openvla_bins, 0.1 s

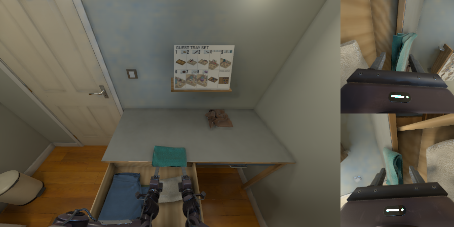R 84 393 750, -8 -36 93, 0 93 36, 66. L -82 392 749, 7 -36 93, 0 -93 -36, 66. Base. Head 0 43. Camera 1618, 0 -73 -68

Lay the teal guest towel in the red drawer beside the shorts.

128 127 131 128 128 128 153 128 128 131 128 129 129 154 128 128 128 128 128
